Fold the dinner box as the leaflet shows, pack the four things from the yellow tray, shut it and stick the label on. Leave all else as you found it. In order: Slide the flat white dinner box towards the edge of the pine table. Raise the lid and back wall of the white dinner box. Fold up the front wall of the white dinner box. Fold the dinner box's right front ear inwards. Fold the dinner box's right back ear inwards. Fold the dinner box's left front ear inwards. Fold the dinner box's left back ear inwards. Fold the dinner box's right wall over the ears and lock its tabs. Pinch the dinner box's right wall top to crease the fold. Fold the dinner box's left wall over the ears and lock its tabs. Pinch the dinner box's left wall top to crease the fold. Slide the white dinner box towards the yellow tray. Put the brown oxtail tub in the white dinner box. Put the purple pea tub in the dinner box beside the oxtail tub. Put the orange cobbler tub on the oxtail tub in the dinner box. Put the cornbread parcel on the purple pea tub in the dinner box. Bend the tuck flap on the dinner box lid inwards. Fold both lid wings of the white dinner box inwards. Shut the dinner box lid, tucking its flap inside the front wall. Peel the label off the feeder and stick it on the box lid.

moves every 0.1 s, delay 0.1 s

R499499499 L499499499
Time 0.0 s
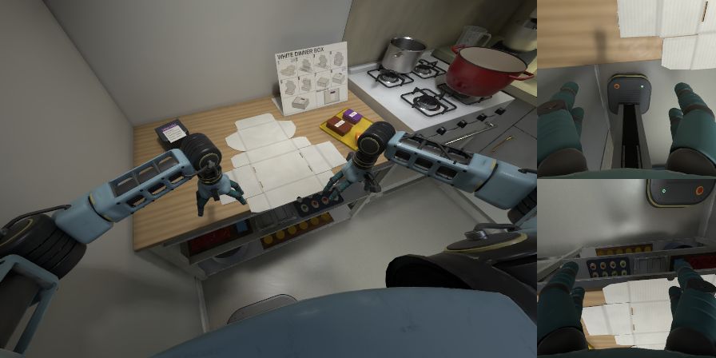C554 R565639336500600500404500471112t519434631i519566631m481566631r481434631e613569278 L463634321500600500596500528112t519566631i519434631m481434631r481566631e407580268 E483554

B501497501
B504490502
L500500499 B507480504
R502501500 B511469505
B514460507
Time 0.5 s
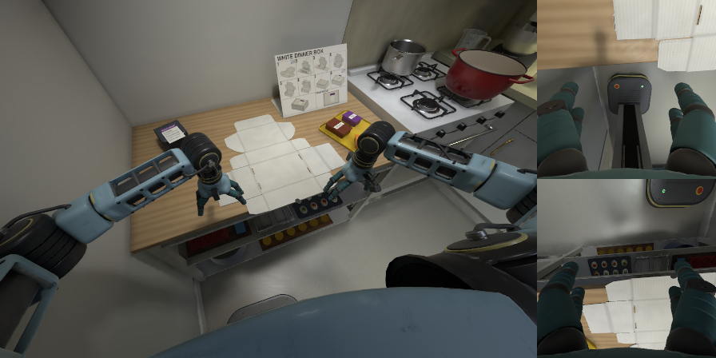C554 R566639337500600500404500471112t519434631i519566631m481566631r481434631e614569278 L464634321500600500596500528112t519566631i519434631m481434631r481566631e408580268 E483554

B517452508
B519447509
B520443510
B521442511
B521442511
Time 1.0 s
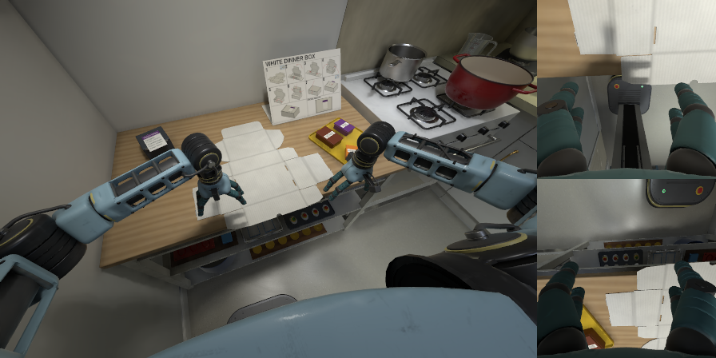C554 R565639336500600500404500471112t519434631i519566631m481566631r481434631e611569276 L463635321500600500596500528112t519566631i519434631m481434631r481566631e405580267 E483554

B520444510
B519447509
B517453508
B514461507
R498498498 B510470506
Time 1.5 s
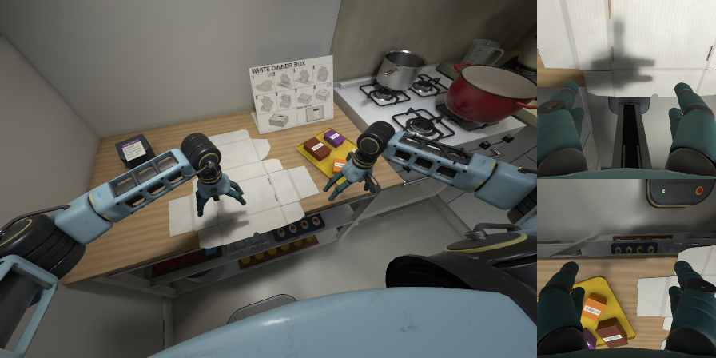C554 R565639335500600500404500471112t519434631i519566631m481566631r481434631e611569276 L462635320500600500596500528112t519566631i519434631m481434631r481566631e404580266 E483554

B507479504
B504490502
hold
hold
hold
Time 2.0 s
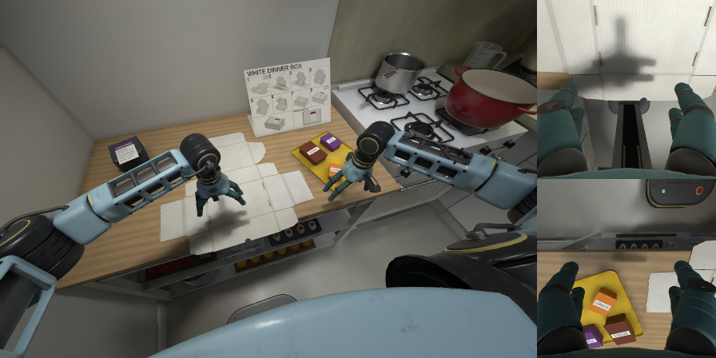C554 R565639336500600500404500471112t519434631i519566631m481566631r481434631e613569278 L462634320500600500596500528112t519566631i519434631m481434631r481566631e406580267 E483554

hold
hold
E504499
E522497
E547494
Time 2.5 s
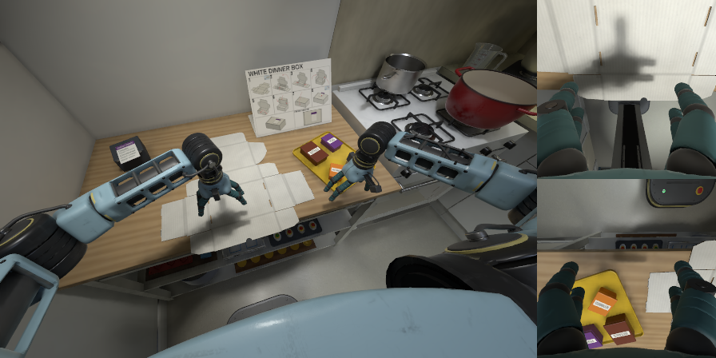C554 R566639335500600500404500472112t519434631i519566631m481566631r481434631e613569277 L464635321500600500596500528112t519566631i519434631m481434631r481566631e407580268 E483554

E566492
E564492
hold
hold
hold
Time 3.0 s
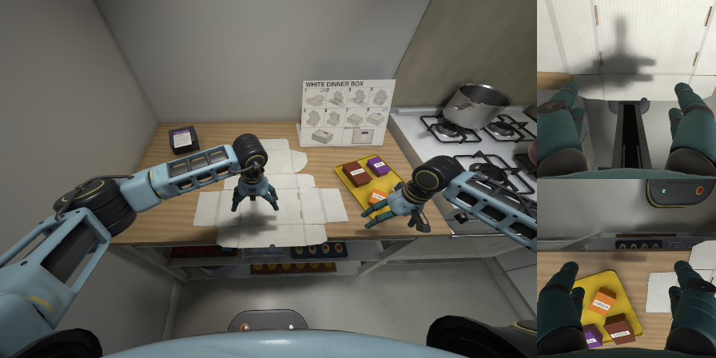C552 R593640313500600500400500499112t519434631i519566631m481566631r481434631e623570244 L490635327500600500600500501112t519566631i519434631m481434631r481566631e422581291 E499552

hold
hold
hold
hold
R487498508499511508500t500501500i500499500m500499500r500501500 L491487507498497481500t500499501i500502501m500502501r500498501
R475496517497522517500t500506502i500491503m500491503r500509503 L484475515497493462500t500494502i500510503m500510503r500490503
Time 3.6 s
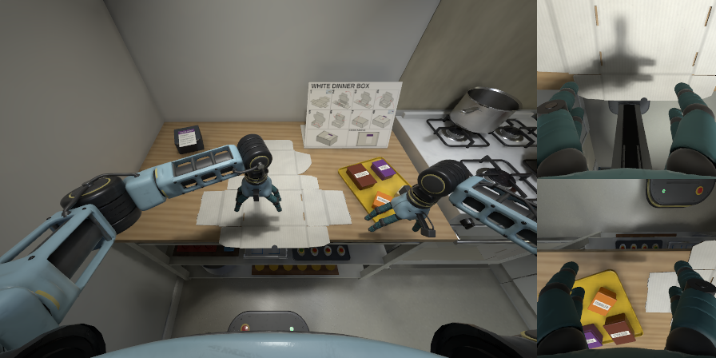C552 R594640312500600500400500501112t519434631i519566631m481566631r481434631e623570242 L491635327500600500600500499112t519566631i519434631m481434631r481566631e423581292 E500552

R465494525496531524500t500504500i500496500m500496500r500504500 L476465522496489447500t500495500i500505500m500505500r500495500
R460492528494534526500t500507502i500489503m500489503r500511503 L471461526496485441500t500494502i500509503m500509503r500491503
R460491529492536527500t500501499i500500499m500500499r500500499 L471461528495481440500t500485503i500523504m500523504r500477504
R462490529490536526500t500507501i500489502m500489502r500511502 L472464528494476441500t500499500i500502500m500502500r500497500
R463489529488536525500t500499499i500503498m500503498r500497498 L473468528492471443500t500491501i500514501m500514501r500486501
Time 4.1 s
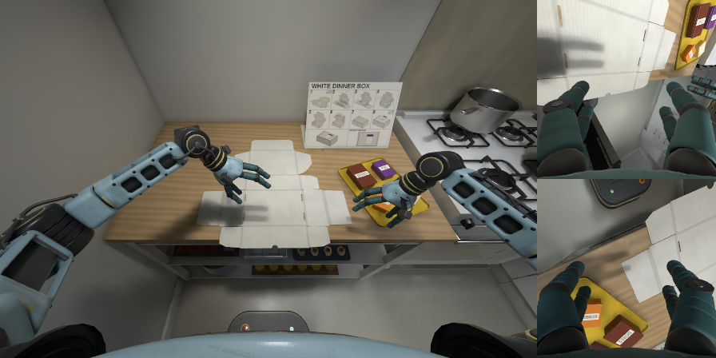C552 R581638321469595499413472541101t519441632i519558633m481558633r481442633e619579247 L486622335563577498576438517087t519554634i519451635m481451635r481549635e403585279 E500552

R465487530486536524500t500506501i500491501m500491501r500509501 L474472528489467446500t500507497i500488496m500488496r500512496
R466485530483536522500t500496499i500506498m500506498r500494498 L473477527486463449500t500498500i500502500m500502500r500498500
R468484530481536521500i500505498m500505498r500495498 L474481526483460452500t500507497i500488496m500488496r500512496
R470482531479536519500 L475486525480457456500
R473481530477535518500 L477489524476455459500
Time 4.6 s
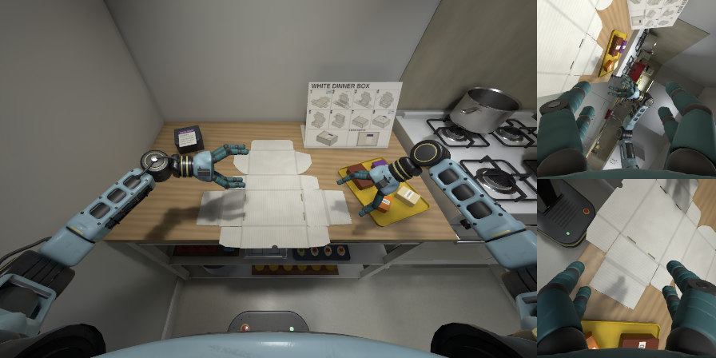C552 R567632334442581503454465582101t519440632i519558632m481558632r481442632e611588255 L478611346594522528506413550095t519557632i519446633m481446633r481554633e395595262 E500552

R477481530475535517500 L478492523472454463500r500504499
R481481529475535516500 L480494523468455466500t500501500
R484481529474535515500 L483494523465456469500i500499500m500499500
R487481529473534514500 L484495523462457471500
R490481529473534514500 L480499523458458474500e471436544
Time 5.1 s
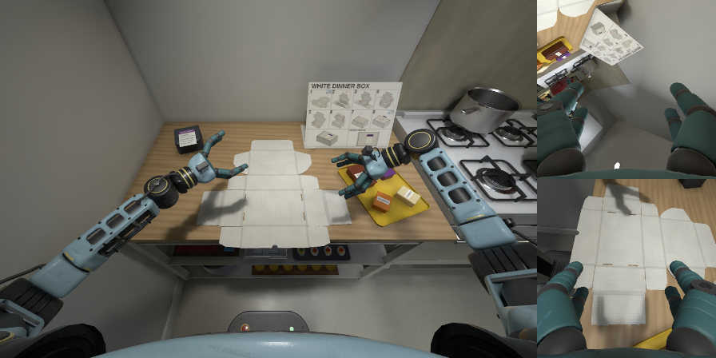C552 R558625346427568509504491600104t519439632i519560631m481560631r481440631e604591264 L471607357568505573438450561104t519560631i519440631m481440631r481560631e393599251 E500552

R494481529473534514500 L474507523454460477500e484442545
R497481528473535514500 L473514522450464480500
R500480526473534513500 L477515520448468481500
R502482523476531512500 L482514518451474483500
R503483520479528511500 L487512516455479484500
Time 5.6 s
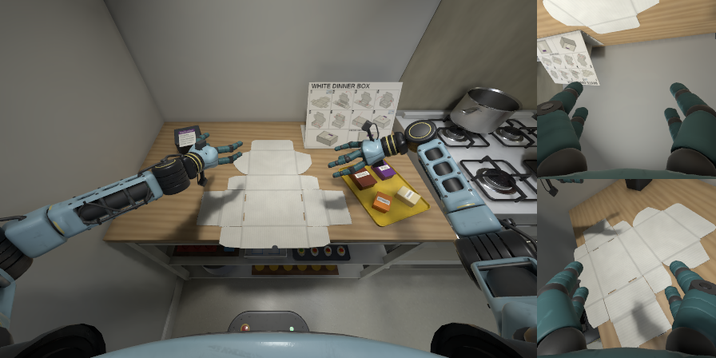C552 R556618357422559520545531584104t519439632i519560631m481560631r481440631e600591269 L461611367533540586406506533105t519560631i519440631m481440631r481560631e387579267 E500552

R503486518481525510500 L489510515459483485500
R503487516483523509500 L491508514463485485500
R503490511487517506500 L494504509473489489500
hold
hold
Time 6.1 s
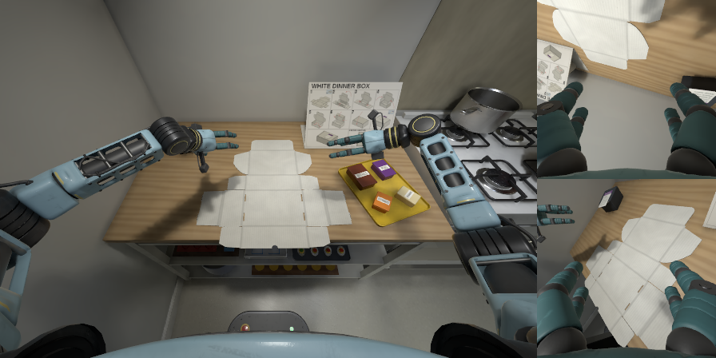C552 R558613364423556530562554557104t519439632i519560631m481560631r481440631e599590271 L457615373526572564405532502105t519560631i519440631m481440631r481560631e393572278 E500552

hold
hold
hold
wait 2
R499499498 L499500498
hold
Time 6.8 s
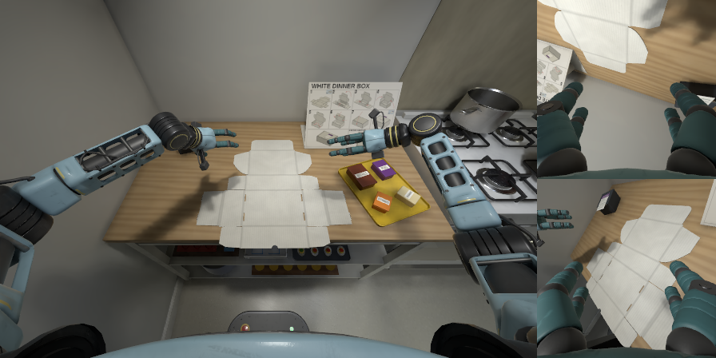C552 R558612365423556531563556555104t519439632i519560631m481560631r481440631e599590271 L457615373526574562406534500105t519560631i519440631m481440631r481560631e394571279 E500552

hold
R499499498 L499499498
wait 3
R500502499e501501502 L500502499e501503501
R500508499e501507502 L500508499e501509501
R500516499e501515502 L500516499e501517501
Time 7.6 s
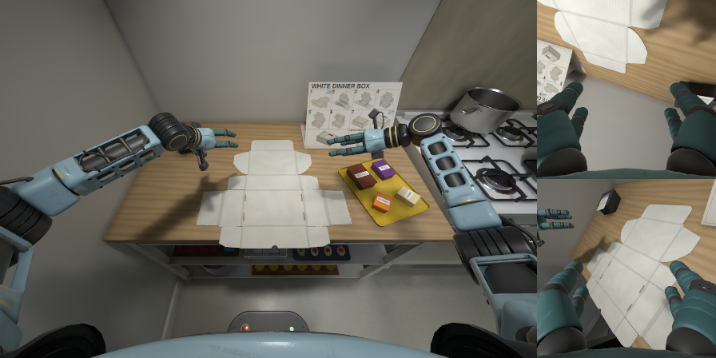C552 R558612365423556531563556555104t519439632i519560631m481560631r481440631e599590271 L457615372526574562406534500105t519560631i519440631m481440631r481560631e393571279 E500552

R499524499e499524501 L500524499e501524501
R499531499e498529501 L500532499e502530501
R499534498e497531501 L500535499e502532501
R500533498e498530501 L500533498e502532501
R500531498e498529501 L500531498e501530501
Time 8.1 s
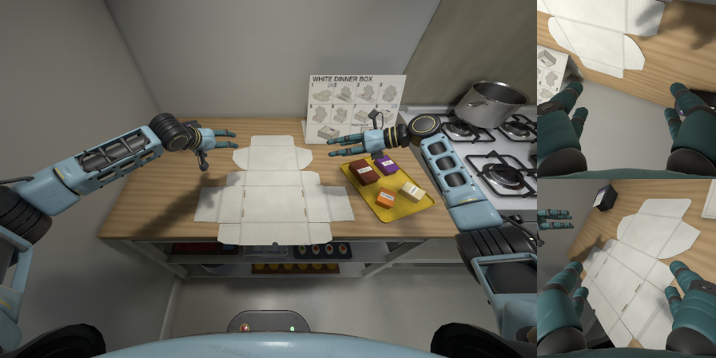C552 R558613365423556531563556555104t519439632i519560631m481560631r481440631e599590271 L457616373526574562406534500105t519560631i519440631m481440631r481560631e393571279 E500552

R500529499e498529502 L500529498e501529501
R500528499e498529502 L500529499e501530501
R500528499e499529502 L499528499e501530501
R500529499e499530502 L500530499e501531501
R499530498e499530501 L500530499e501531501
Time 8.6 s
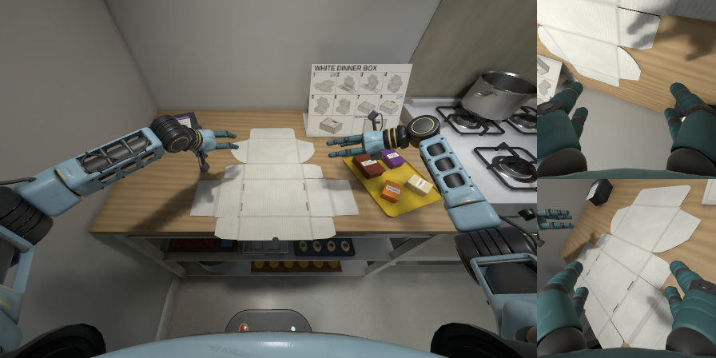C552 R558614365423556531563556555104t519439632i519560631m481560631r481440631e599590271 L457617373526574562406534500105t519560631i519440631m481440631r481560631e394571279 E500552

R499529498e499530501 L500529499e501530501
R499529498e499529501 L500529499e501530501
R500528499e499529502 L499527498e501530501
R500527499e499529502 L499527498e501530501
R500523499e499528502 L500523499e500529501
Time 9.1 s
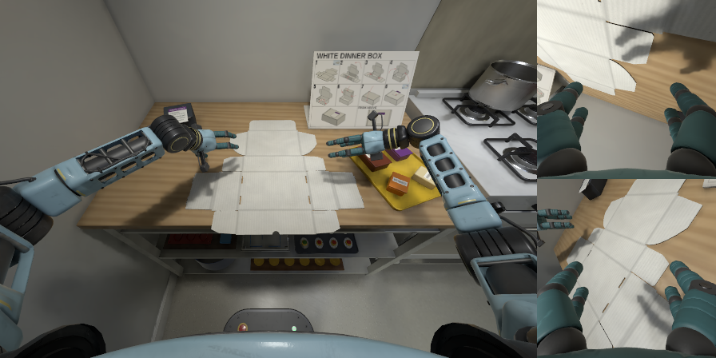C552 R558614365423556531563556555104t519439632i519560631m481560631r481440631e599590271 L457617373526574562406534500105t519560631i519440631m481440631r481560631e394571279 E500552

R500517499e500522502 L500517499e501522501
hold
L500504499
hold
hold
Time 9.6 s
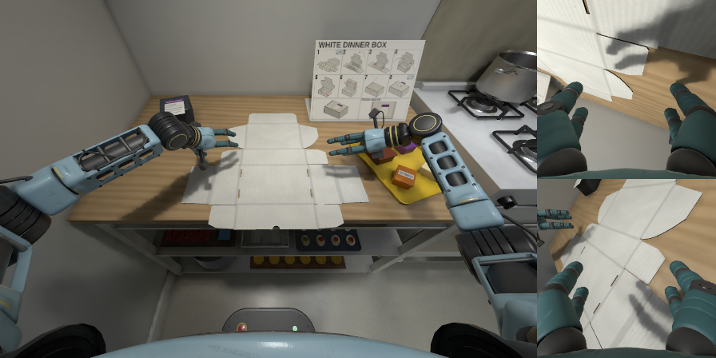C552 R558612365423556531563556555104t519439632i519560631m481560631r481440631e600589271 L457615372526574562406534500105t519560631i519440631m481440631r481560631e393571279 E500552

R499502498 L500502499
R499510497 L499510497
R499519496 L499520496500500499500
R499524496 L499524495
R499522497501500500500 L499523496
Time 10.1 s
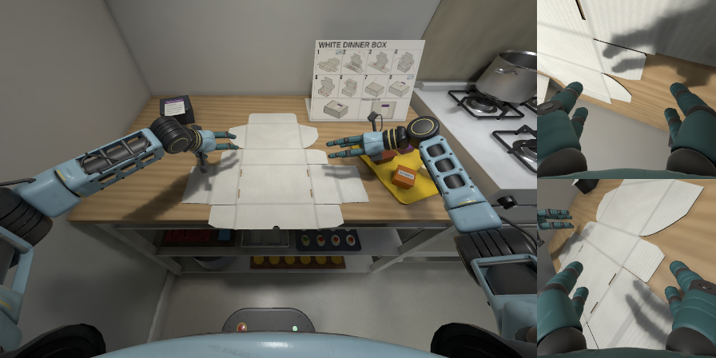C552 R558615364423556531562556555104t519439632i519560631m481560631r481440631e599590271 L457618372527574562406534500105t519560631i519440631m481440631r481560631e393572279 E500552

R500515497 L500515497
R500508498
R500503498500500500500
L500503499
hold
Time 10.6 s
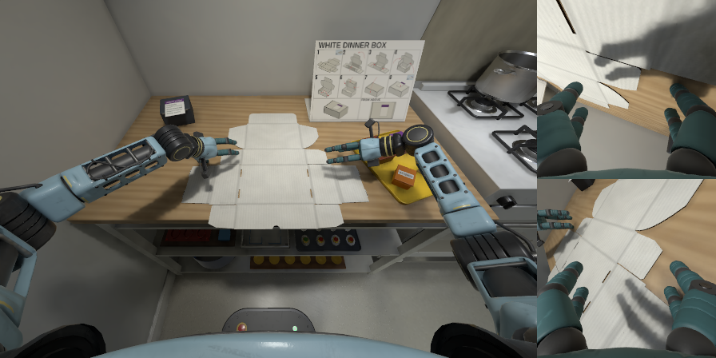C552 R558620364423556532563555556104t519439632i519560631m481559631r481440631e598592270 L457623372527574562406534500104t518560631i519440631m481440631r481560631e394574279 E500552

Rm500502500
R500502498 L500502499t502500500
R500501493m500503500 L500501494
R499500488 L500500488
R498500483 L499499483t502501500
R496500477m500504499 L497500478500500499500
R492501460499501501500 L492500463t502501500
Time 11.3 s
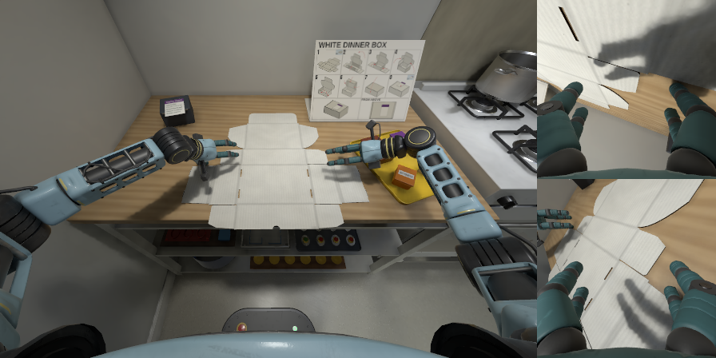C552 R557619361423556532563554556104t519439632i519560631m481560632r481440631e600592267 L457623368527574562406534500104t519560631i519440631m481440631r481560631e392574277 E500552

R488501444 L488501448500501499500
R487501440 L487501445
R488501448m500503499 L490501452t501502499
R490501462 L493501465t501503499
R493501474m500502499 L495501477
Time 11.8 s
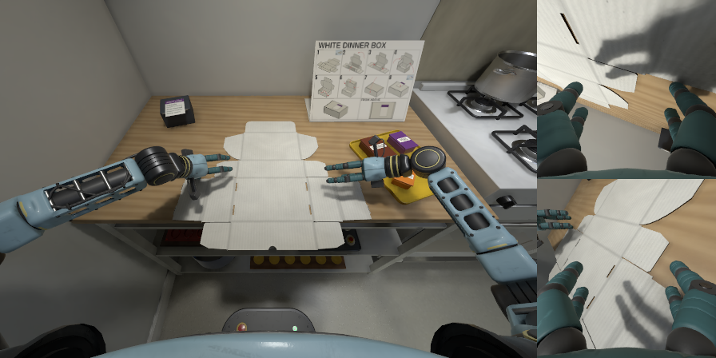C552 R554619344424556533564554555104t519439632i519560631m481561631r481440631e608594252 L453622352527573562406534501104t519559631i519440631m481440631r481560631e383572267 E500552

R495501484m500501499 L496501486
Lt500502499
L499501495
hold
hold
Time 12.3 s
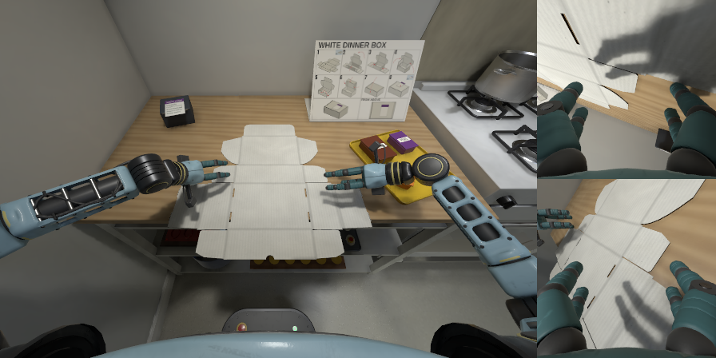C552 R552619338424556532563555555104t519439632i519560631m481562630r481440631e611594246 L452623347528574562406534501104t519560631i519440631m481440631r481560631e380570262 E500552

Rm500500499
R499499498m500499500 L501497497
R499489500 L506482490500500501500t501502500
R500478503499501501500t500504500i500496500m500495501r500504500 L515467481500500503500
R500473511498502503500 L530469467500500506500t500500501
R500477519496504506500t500509500i500495500m500493501r500505500 L545482455501500509500t499498501e514507521
R500489528494505509500t500503499i500495500m500494500r500505500 L555496448501500511500
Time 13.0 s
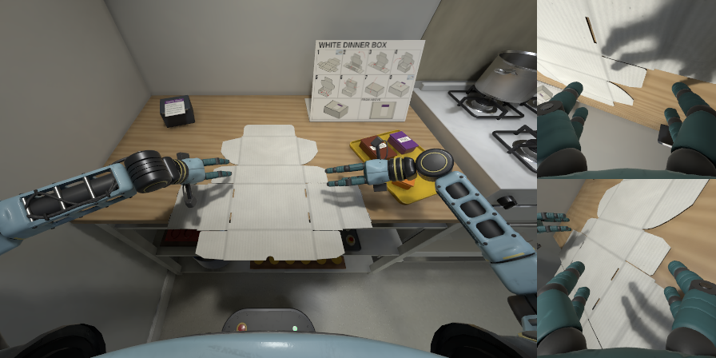C552 R552615339423555532563556554099t519443632i519557631m481558631r481443631e611592247 L455616343526575562405532501106t519562631i519440631m481440631r481560631e380569262 E500552

R500500534493506512500t500508499i500490500m500489500r500510500 L560503445501500512500
R500507536492507513500t500502500i500495501m500495501r500505501 L561506444501499512500
R500510536492508513500t500512501i500482501m500482501r500518501 L562506442502499512500
R500512536492508512500t500509500i500492500m500491500r500508500 L562506442502499512500
R499512536492508512500t500511499i500491499m500490499r500509499 L561505443502500512500
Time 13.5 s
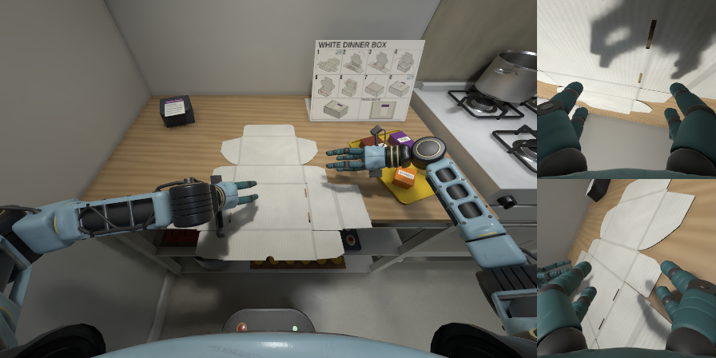C552 R552613352418547533557569543079t519452632i519547632m481547632r481453632e604595257 L477616322513577562401517501105t518560631i519440631m481440631r481560631e394579276 E500552

R499511532493507511500t500509499i500497499m500497499r500503499 L554505448501500511500
R498509528494506510500t500509500i500491500m500495500r500509500 L546506456501500509500e572520520
R499508525495506509500t500505500i500495500m500495500r500505500 L534515466501500507500e554515510
R498507522495505507500t500505500i500495500m500495500r500505500 L524523475
R498505516497504505500i500495500m500495500r500505500 L513522485500500503500
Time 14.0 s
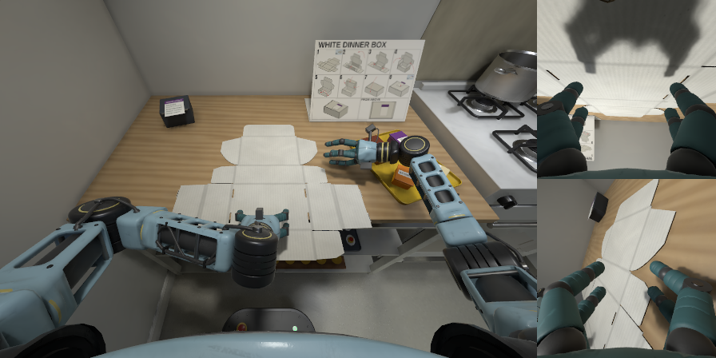C552 R552618364415537536549581532052t519467631i519535632m481536631r481465632e595596268 L497619303502577564400503501105t518560631i519440631m481440631r481560631e423589287 E500552

Rt500505500i500492499m500493499r500508499 L506514492
Rt500510498i500483497m500484497r500517497
Rt500499500i500499500m500499500r500501500
Rt500497501
Rt500495501i500507501r500493501
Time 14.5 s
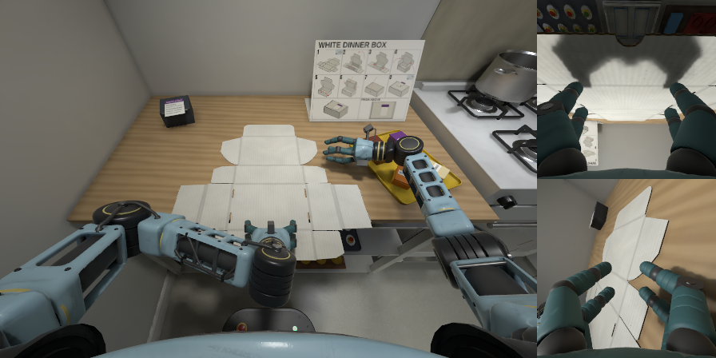C552 R552619369414534538546584528032t519475630i519523630m481524630r481477630e592596271 L500625300500576564400500501105t518560631i519440631m481440631r481560631e428592287 E500552

hold
hold
L499506499
L500512499
L500516499
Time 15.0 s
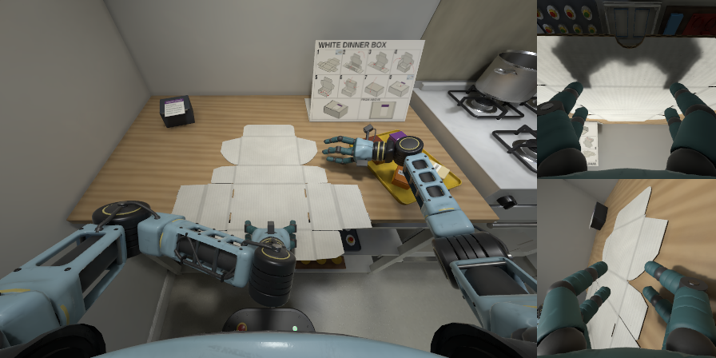C552 R552619369414534538546584528043t519470631i519530631m481530631r481470631e592596271 L500626300500577564400500501105t518560631i519440631m481440631r481560631e428592287 E500552

L499515499
L499511499
hold
Lt501500499
hold
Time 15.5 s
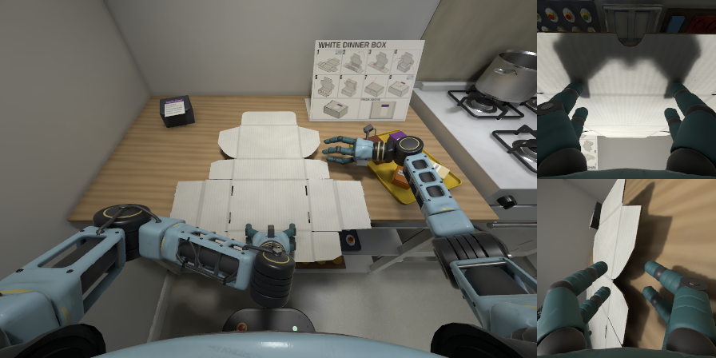C552 R552619369414534538546584528043t519470631i519530631m481530631r481470631e592596271 L501630300500577564400500501105t518561631i519440631m481440631r481560631e427593286 E500552

hold
hold
L499501500
L499502500
Lt500499501
L499502499
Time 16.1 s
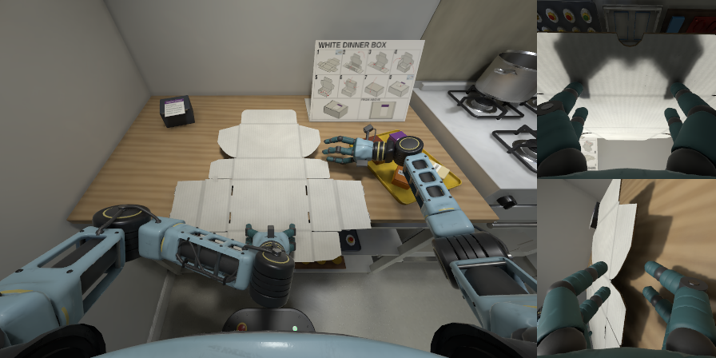C552 R552619369414534538546584528043t519470631i519530631m481530631r481470631e592596271 L500631300500577564400500501105t519561630i519439631m481440631r481560631e427594286 E500552

Li500501500
hold
hold
R481499503500500503500
R464499507500500507500
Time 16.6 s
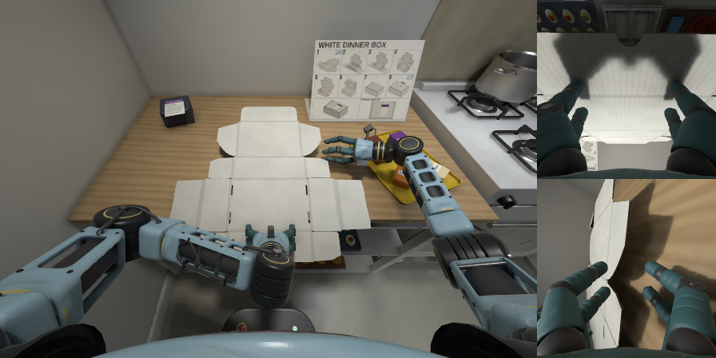C552 R552619369414534538546584528043t519470631i519530631m481530631r481470631e592596271 L500631300500577564400500501104t519560631i519440631m481440631r481560631e427594285 E500552

R452499510500500509500
R450499511500500509500 L499500500
R455499509500500508500
R462499508500500506500 L499497501
R474498504502499503500 L499483506502500499500
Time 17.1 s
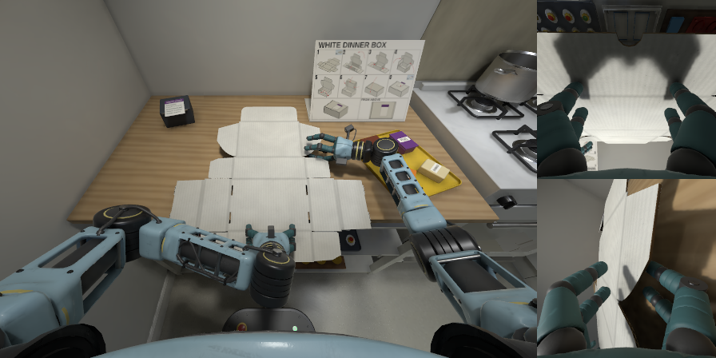C552 R535619373411525538537589528043t519470631i519530631m481530631r481470631e584598275 L501631300500577564400500500104t519560631i519440631m481440631r481560631e427594285 E500552

R485497500505499500500t500501500i500498500m500498500r500502500 L499469514505500499500
R494496497507498498500i500499500m500499500r500501500 L499467531510500500500
R498495495508498496500i500498500m500498500r500501500 L500474545515500500500
R500495494509498496500i500499500m500499500 L499485549516500500500
R499495495508498496500m500501500 L499494544514500500500t500501500
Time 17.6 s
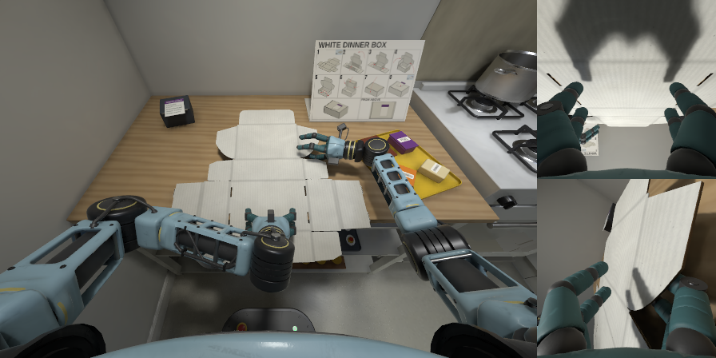C552 R531618373410523538537586534043t519471631i519530631m481529631r481471631e581599276 L501622309500570572400500500104t519560631i519440631m481440631r481560631e427590288 E500552

R499495495507498496500m500501500 L498506533510500500500e494491504
R499495496506498496500t500501500i500498500m500498500r500502500 L499517523
R500496496506498497500m500499500r500501500 L499522513
R500495495507498497500 L499520506
R500490492512497498500e507502494 L499514501
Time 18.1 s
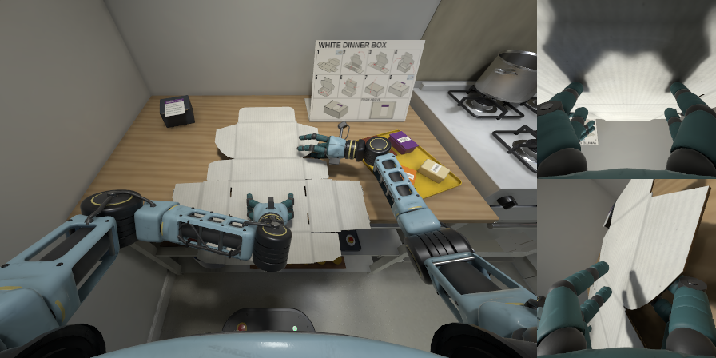C552 R531617372411524538540581543042t519471631i519529631m481528631r481472631e582600274 L501625321500562579400500500105t519561631i519440631m481440631r481560631e425587290 E500552

R500484487518495498500 Lt500499500
R500477482525488499500 Li500499500
R500473476530481500500i500495499
R500471470530478501500 Lt502498500
R499472465528478502500i500493499
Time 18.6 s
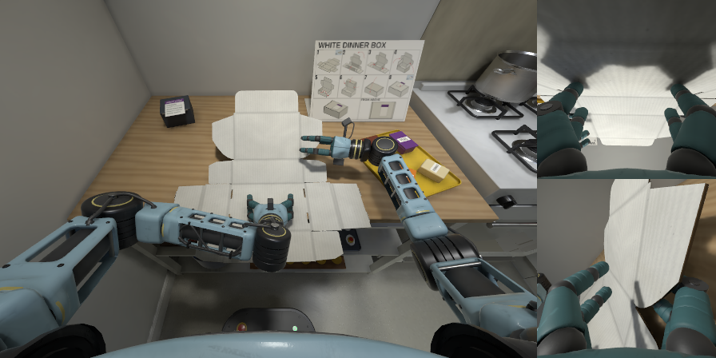C552 R531609366407516531534565568044t519472631i519532632m481528631r481472631e584601272 L501627322500561579400501500105t517561631i519440631m481440631r481560631e425588290 E500552

R499476461526480502500 Li500499501
R499480459525481501500i500493499 Lt502498501
R500486458524482500500 Lt503498501
R500490458524484498500 Li500499500
R500495458524487498500i500496499 Lt503497501
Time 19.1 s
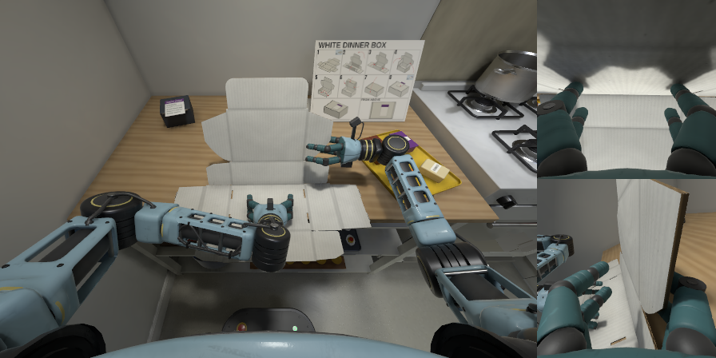C552 R531601351401508511513536592039t519472631i519527631m481530631r481472631e587602269 L501627322501561579400501500105t518561631i519440632m481440631r481560631e425588290 E500552

R499499458525489498500
R499504459525491498500
R499508460525491499500i500499500m500497500 L499506500500500500500
R499512461524492499500i500501500m500496499
R499514464523492499500i500503501
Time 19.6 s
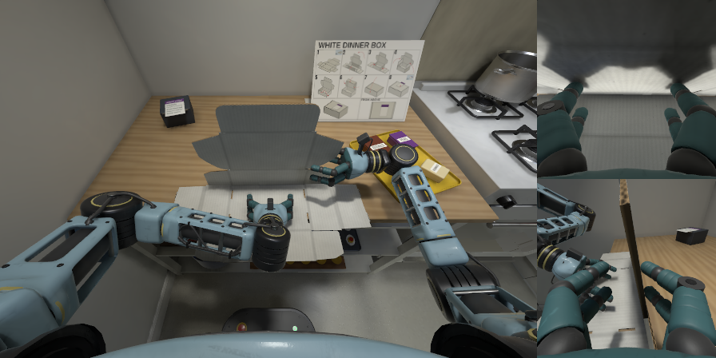C552 R531602335400510501501503600037t519472631i519525630m481531631r481472631e590606260 L501627322501561579400500500105t518561631i519440631m481440631r481560631e425588290 E500552

R499517467522492500500m500495499
R499518471521493500500i500503501
R499519475519493500500m500495500 Lt503497501
R499517479516494500500
R499512486511496500500 Li500500499
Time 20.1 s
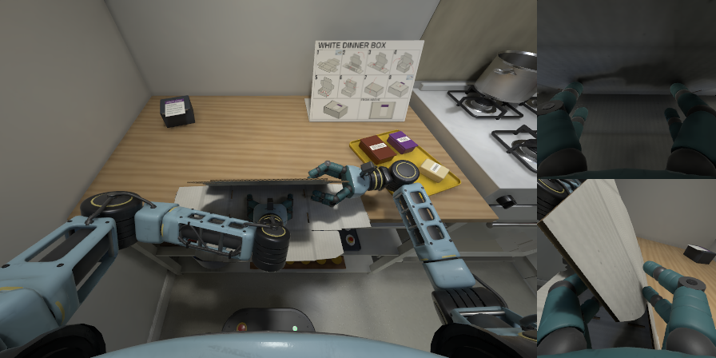C552 R531608323401511495492474596040t519472631i519528631m481528631r481472631e590609251 L500627322501561579400500500105t518561631i519439631m481440631r481560631e425588290 E500552

R499507492
Lt503497502
Rm500498500 Lt503496502
hold
Rm500499500 Lt503496501
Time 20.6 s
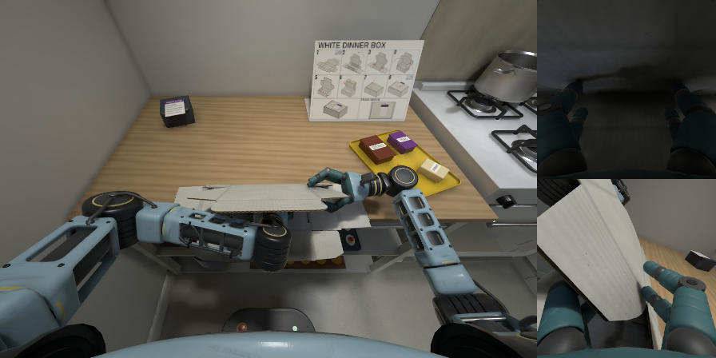C552 R531611321401512493490467594040t519472631i519528631m481527631r481472631e590610248 L500627322500561579400500500105t519561632i519440630m481440631r481560631e425588290 E500552

hold
Li500500501
Lt503496501
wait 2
Rm500500499
Lt503496500
hold
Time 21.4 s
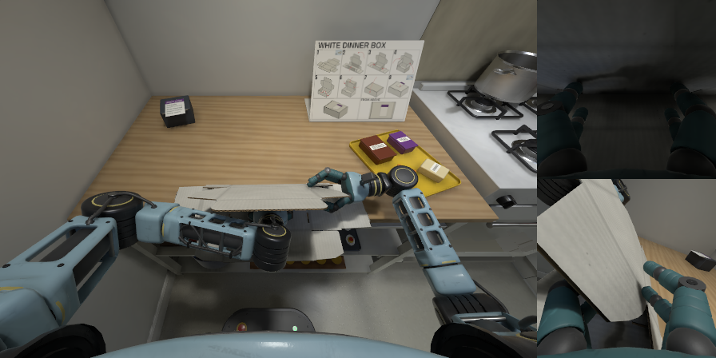C552 R531611321401512493490467594040t519472631i519528631m481528631r481472631e590610249 L500627322500561579400500500105t519560631i519439631m481440631r481560631e425588290 E500552

Rm500499500
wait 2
Li500501501
hold
Lt502496502
hold
Li500502500
L500506500
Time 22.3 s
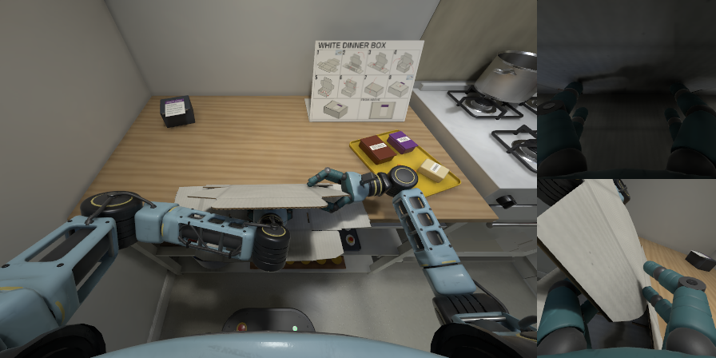C552 R531611321401512493490467594040t519472631i519528631m481529631r481472631e590610249 L500627322500561579400500500105t519560631i519439632m481440631r481560631e425587290 E500552

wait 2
Rm500498501
R499498502498500500500
R499489513489503500500
R499479527478506500500m500498500
R500473543468510500500 Lt503495501
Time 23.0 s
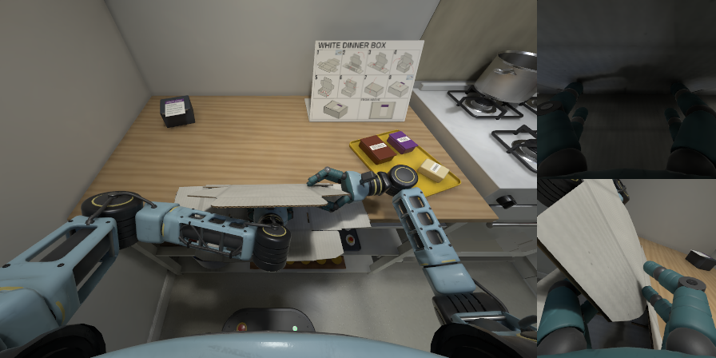C552 R530610321401511493490470595040t519472631i519528631m481528632r481472631e590610249 L501627322500561579400500500105t519561631i519440631m481440631r481560631e425588290 E500552

R500473555462511501500
R500479564459512501500
R499488568460513502500m500499499 Lt503495501
R499498564464514503500
R503505554470515503500t500505500i500494500m500494500r500505500 Lt502494501
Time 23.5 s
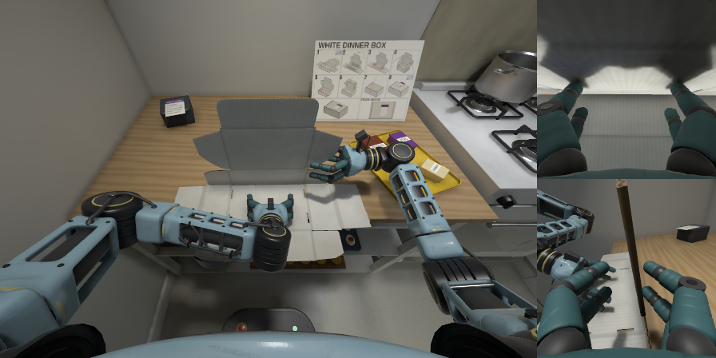C552 R531601342400509501503516599040t519472631i519528631m481527632r481472631e588604265 L501627322500561579400500500105t519561631i519439631m481440631r481560631e425588290 E500552

R526508534480513499500m500495500
R550508513489509495500t500510500i500489500m500490500r500510500 Li500502501
R567509489496505493500t500503499i500495499m500495499r500505499e534490483
R568511468499503493500t500510497i500484495m500484495r500516495 L500503500t502494502i500504501m500501500r500499500
R552515447500502495500t500518493i500473487m500473487r500527488 L499489501496500499500
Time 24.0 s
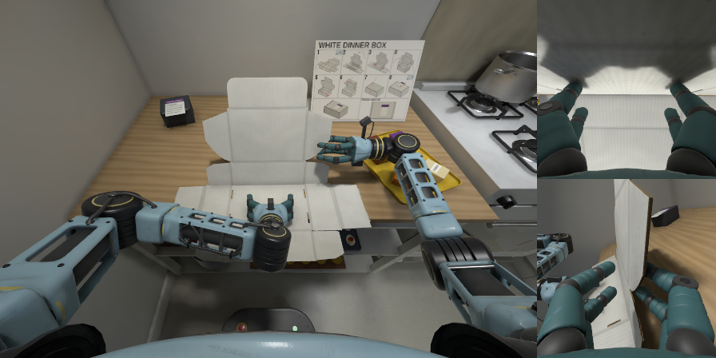C552 R542604354402512513517542589024t519480631i519520631m481520631r481480631e590599271 L501627322500561579400500500105t519560631i519439631m481440631r481560631e425588290 E500552

R534518431501502497500t500525488i500464478m500464478r500536479 L498475503492500500500t501493501i500506501m500504500r500496500
R518519420504502498500t500521489i500471481m500471481r500529481 L497473506484500499500t500490502i500513503m500512503r500488503
R510518414509501498500t500491504i500512506m500510505r500491505 L495481508477500500500t499486501i500524502m500525502r500476502
R505517411518501498500t500492504i500510506m500508504r500493504 L493492510471500499500t499500499i500502499m500503499r500498499
R503516412527500498500t500491504i500512506m500509504r500491504 L493498512468500499500t499498500i500505500m500505500r500495500
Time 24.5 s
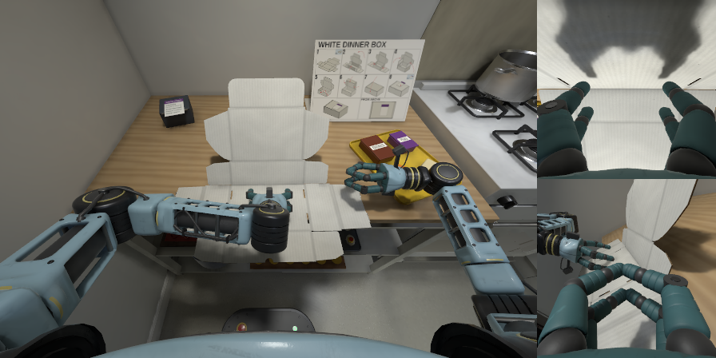C552 R556611329403517518523538589000t519491627i519503625m481505626r481494626e602602243 L500621323500572570400500500081t519549633i519452633m481451633r481549633e423585290 E500552

R501514415536500498500t500501500i500499500m500498499r500502499 L493500513467500499500t500504499i500493498m500493498r500506498
R501513418542500497500t500510496i500486493m500485493r500514493 L494501513467500499500t500495500i500507500m500508500r500493500
R500514423546500497500t500516493i500477488m500477488r500523488 L494501513466500499500t500499499i500499499m500500499r500500499
R500519428548500497500t500497502i500507503m500507503r500493503 L494502512467501499500t500498499i500501499m500501499r500499499
R499532438549502497500t500495503i500507504m500505503r500496503 L495504511470501499500i500499499m500500499r500500499
